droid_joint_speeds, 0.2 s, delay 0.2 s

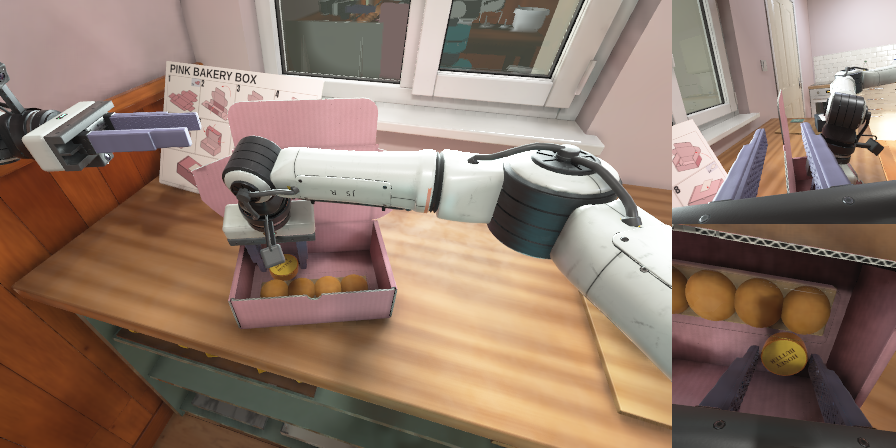R joints 87 0 -93 71 -108 81 -107, 549 57 20, 29 0 -96, 0 100 0, 64. L joints 97 43 -113 52 17 83 80, 584 166 272, 0 -100 0, -100 0 2, 44. Torso joints 298. Base. Camera 154 -8 455, 75 -7 -66, -9 -100 0

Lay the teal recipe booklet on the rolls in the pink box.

[0.37, 0.01, 0.24, 0.03, 0.29, 0.33, -0.09, 0.50, 0.00, 0.00, 0.00, 0.00, 0.00, 0.00, 0.00, 0.65, 0.000, 0.000, 0.000, 0.00]
